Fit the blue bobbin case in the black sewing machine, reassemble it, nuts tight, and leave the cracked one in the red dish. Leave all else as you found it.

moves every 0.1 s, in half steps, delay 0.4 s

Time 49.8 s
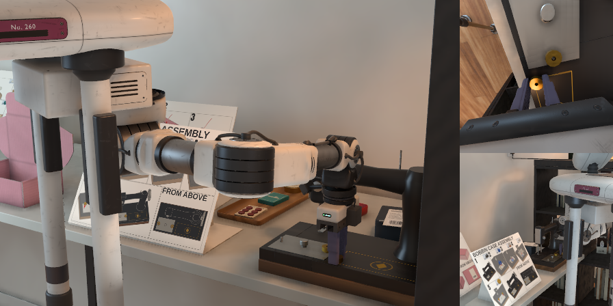C514 R553646593500600500553500585024e504574518

R500476500500564500500e498486500
R500468502500594500500e498474502
R498472504500606500500e500474504
R497480510502608500500e502478506
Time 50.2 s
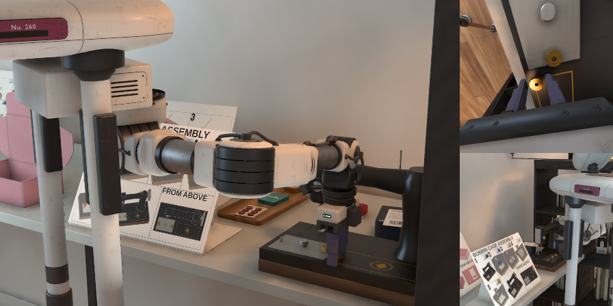C514 R553647592500600500553500585035e504574518

R497488514502608500500e505482508
R495494516500608500500e507484508
R495498518500606500500e509488509
R495500518500608500500e509488509
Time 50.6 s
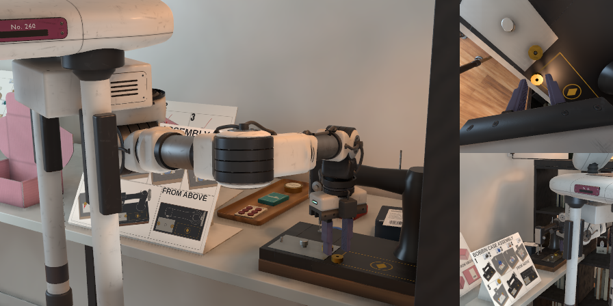C514 R553641593500600500594500535035e504570518

R495500518502608500500e509486511
R495500520502608500500e509482513
R495500520502608500500e509484513
R493500518500608502500e511488513
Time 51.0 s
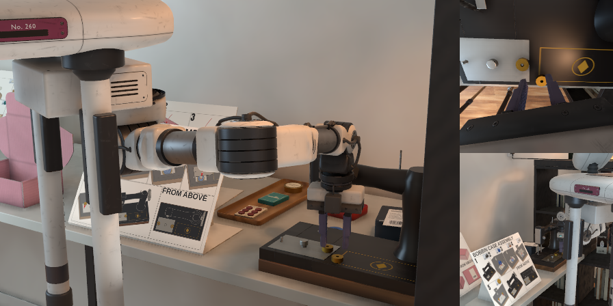C514 R552640596500600500592500462035e505567520

R493500518500608502500e511486513
R495500520500608500500e511482515
R495500520500608498500e509480515
R495498516502584500500e505484510
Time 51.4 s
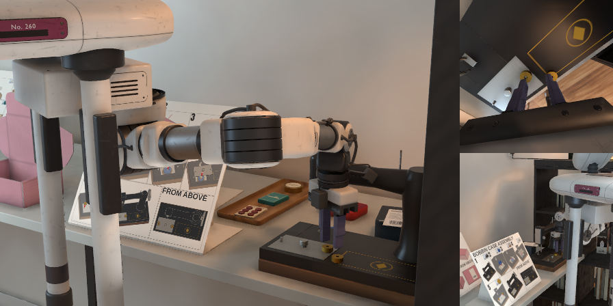C514 R551640600500600500541500409035e507563522

R497498508502544500500e502492504
hold
hold
R500500500500500500500
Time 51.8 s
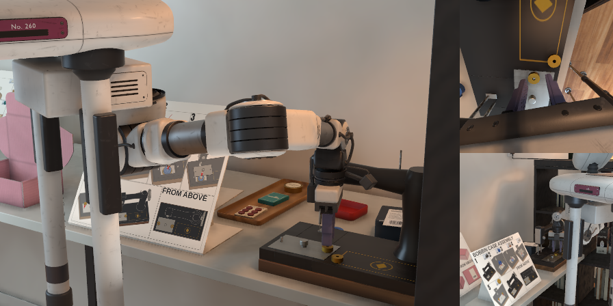C514 R550640604500600499468500405035e510560525

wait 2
R500514500
R502526500
R502532502
R502526502
R500516502
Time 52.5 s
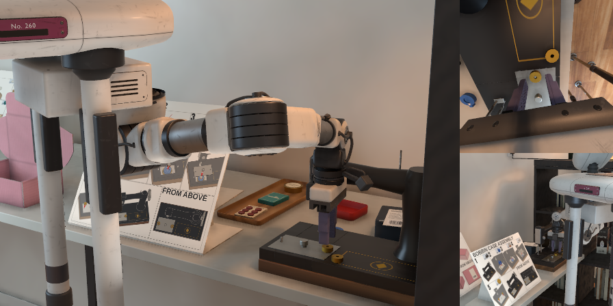C514 R549640604500600500457500410035e510559526

R500506500
hold
hold
R500500500500500500465
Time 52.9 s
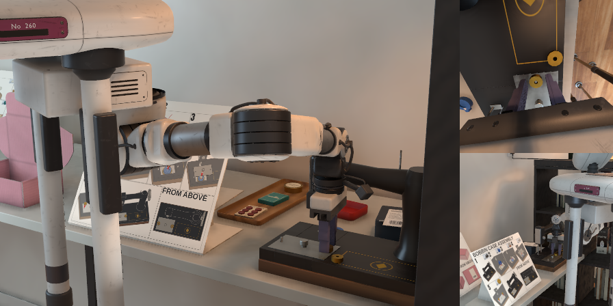C514 R550645605500600500457500410035e511562526

R500500500500492500500
R500500500500454500500e500500500
R500498500498412500500
R500498498498386500500e500508498
R500496500498382500500
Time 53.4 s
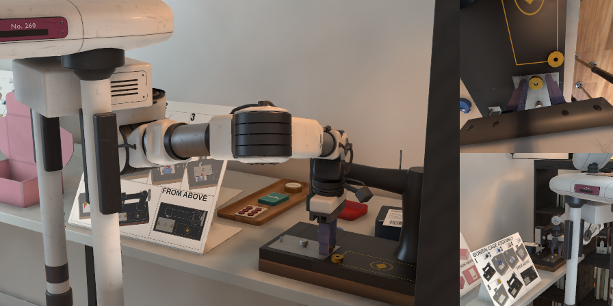C514 R550646605500600500458500409034e511563526

R500496500500382500500e498510496
R500496500500382500500
R500496500500382500500e498506496
R500496500498382500500
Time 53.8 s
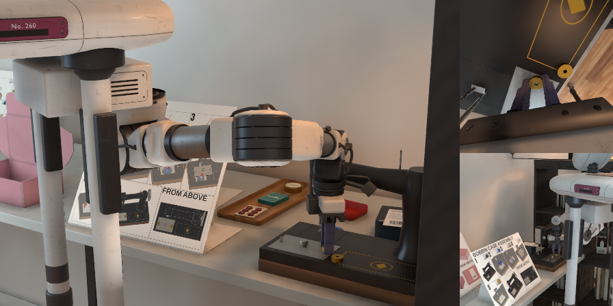C514 R550646605500600500517500402023e512564526

R500496500498380500500e502506500
R498496500500380500500
R498496500500382500500e498508496
R498496500500382500500
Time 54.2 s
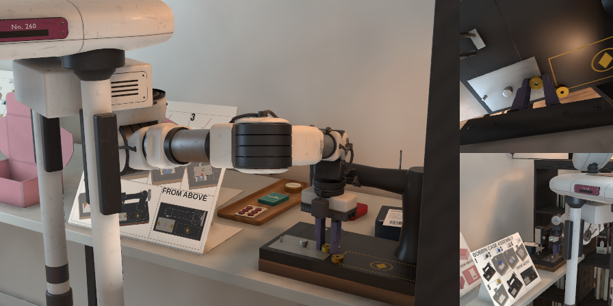C514 R550646605500600500584500446023e511567525

R498496500500382500500e500504500
R498496500500380500500
R498496500500380500500e500502500
R498496500500390500500
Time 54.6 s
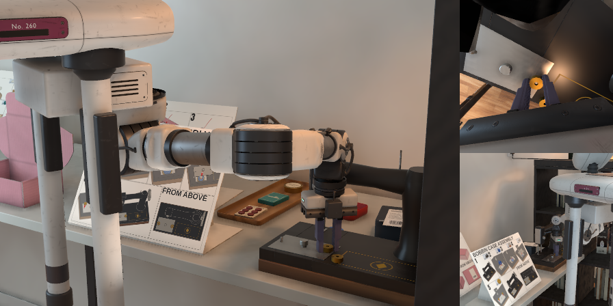C514 R550646605500600500597500526023e511569525

R498496500500428500500
R498496500500470500500
hold
hold
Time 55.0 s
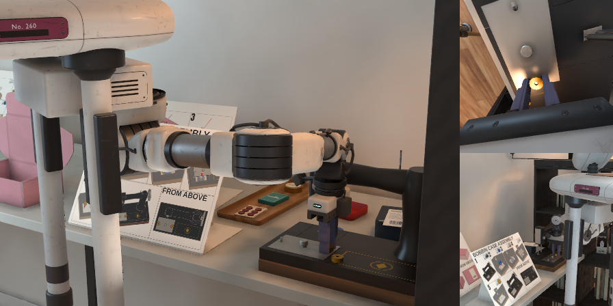C514 R550646605500600500546500589023e512571524

R498496500500500500510
R498496500500500500509
hold
hold
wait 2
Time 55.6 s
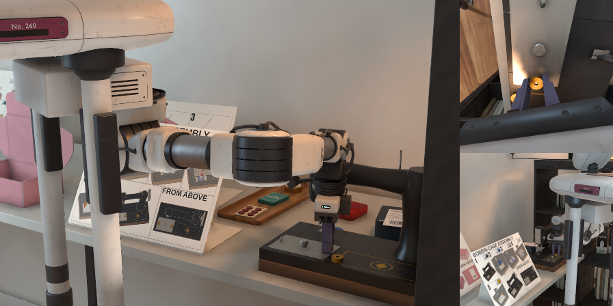C514 R550646605500600500525500597023e512571524

R500500498500508500500
R500502498500548500500e500492502
R500502500500590500500
R502502502500614500500e504490506
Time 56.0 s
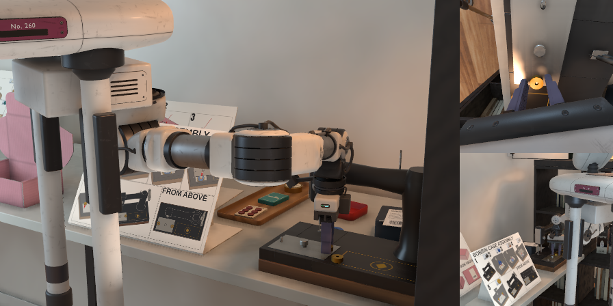C514 R550645605500600500525500597032e511571524

R502502500500618500500
R500502500500618500500e500490502
R500502500500618500500
R500502500500618500500e502490504
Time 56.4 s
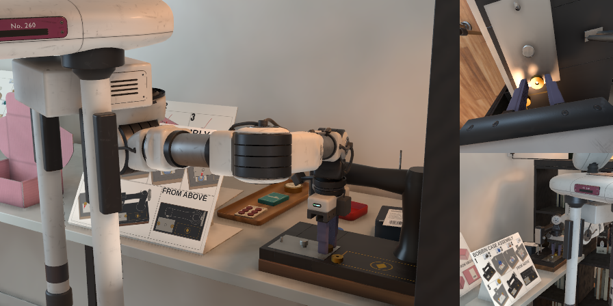C514 R550646605500600500569500572032e512570525

R500500500500618500500
R500500500500618500500e500488502
R500500500502618500500
R500500500502618500500e500490504
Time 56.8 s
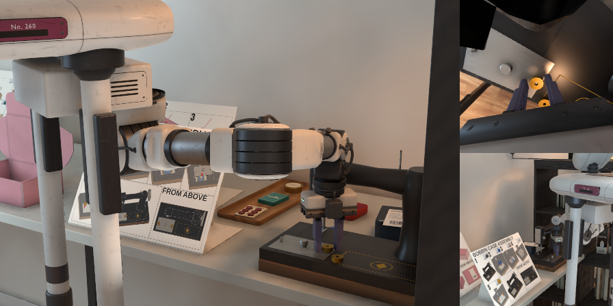C514 R550646605500600500600500508032e512569525

R500500500500618500500
R500498500500620500500e502486506
R500500500500620500500
R500500500500618500500e500484504
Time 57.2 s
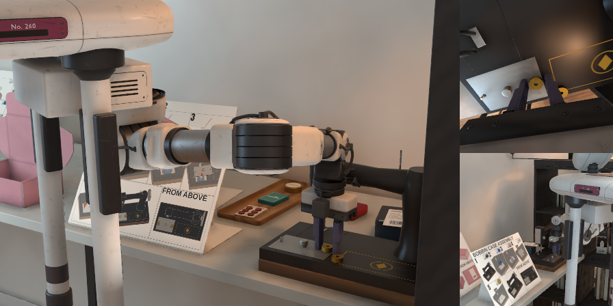C514 R550646605500600500566500425032e511567525

R500500500502610500468
R500500500500572500500
R500500500500530500500
hold
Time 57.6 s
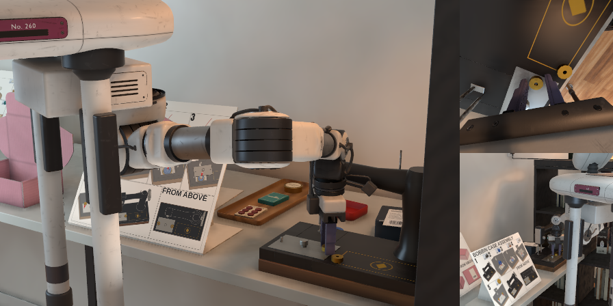C514 R550646605500600500499500400032e512565526

hold
hold
R500500500500492500500
R500498500500454500500e498502496
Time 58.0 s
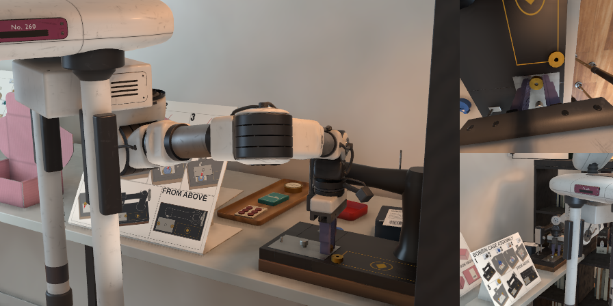C514 R550646605500600500457500410024e512563527

R500498500500412500500
R500496500500386500500e498506496
R500496500500382500500
R500494500500382500500e498506496
R500494500500382500500
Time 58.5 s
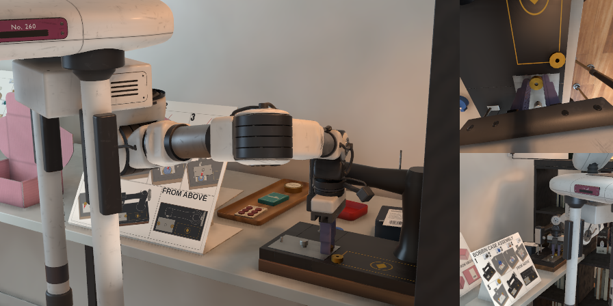C514 R550646605500600500468500405024e512564526

R500494498500382500500e500506500
R500494498500382500500
R500494498500382500500e498504498
R500494500500380500500
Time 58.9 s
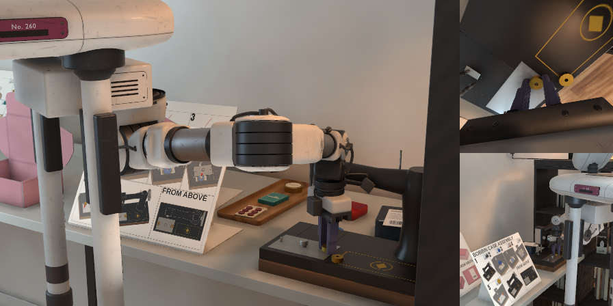C514 R550646605500600500546500411024e512566526

R500494500500380500500e502504502
R500494498500382500500
R500494498500382498500e498504498
R500494498500382498500
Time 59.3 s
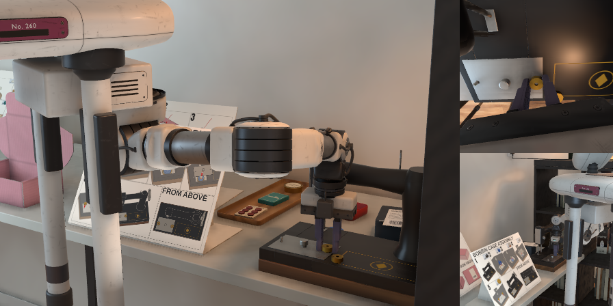C514 R550646605500600500597500474024e511568525

R500494498500382498500e500500502
R500494498498390498500
R500494498500426498500
hold
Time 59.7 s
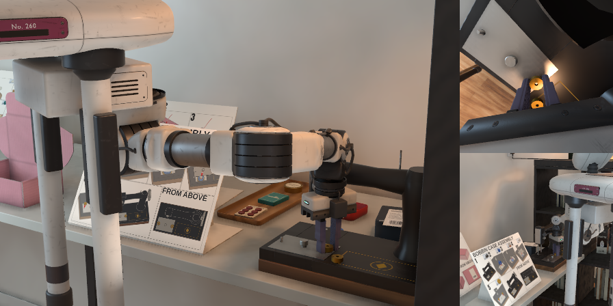C514 R550646605500600500584500554024e511570525

R500494498500494500500
hold
hold
R500494498500502500510
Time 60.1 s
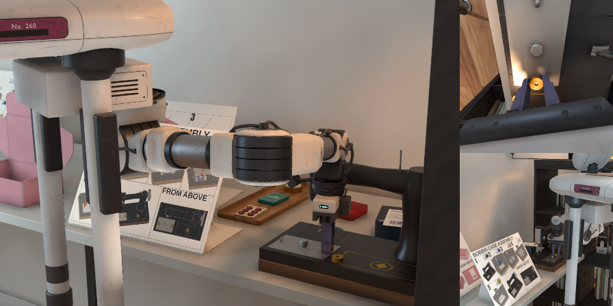C514 R550646605500600500528500596024e511571524

R500494498500502500508
hold
hold
hold
R500502502
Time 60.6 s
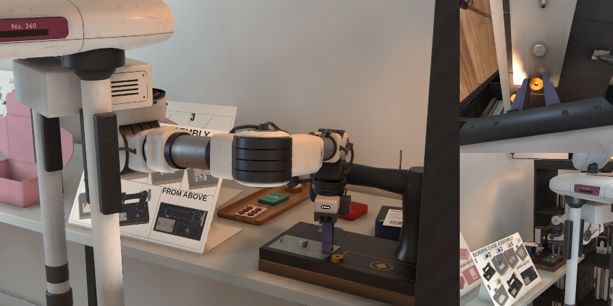C514 R550646605500600500525500597024e511572524

R500502502500524500500
R500502500500568500500e502492504
R500502500500604500500
R500502500500618500500
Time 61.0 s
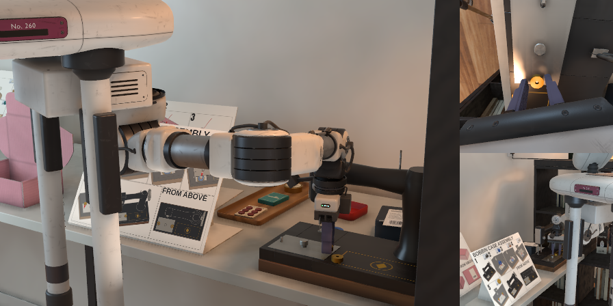C514 R550645605500600500526500597032e511571524

R500502500500618500500e500494500
R500502500500618500500
R500502500500618500500e500486502
R498502500502618500500
